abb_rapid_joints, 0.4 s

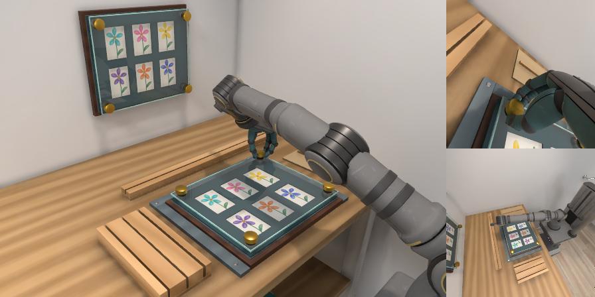R joints -16 57 -42 42 -2 94 96, 578 -100 50, 0 0 -100, -31 -95 0, 19, tips 11 23 104, 20 55 105, 5 54 105. Torso joints 420. Base. Camera 12 585 511, 64 -62 -45, -68 -73 2
MoveAbsJ [-16.3,56.8,-42.4,42.4,-2.3,93.7,96.4], vmax, fine, tool0;
g_MoveTo 18.7;
Set_thumb [11.2,23.0,104.2];
Set_index [19.6,54.9,104.9];
Set_middle [5.2,53.8,104.5];
Set_torso [420.3];
Set_base [0.0,0.0,0.0];

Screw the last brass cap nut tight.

MoveAbsJ [-26.2,37.4,-40.7,75.1,-12.0,59.4,71.2], vmax, fine, tool0;
g_MoveTo 20.3;
Set_thumb [11.1,21.8,104.3];
Set_index [19.8,56.3,104.8];
Set_middle [5.2,54.8,104.5];
Set_base [0.0,-0.1,0.0];
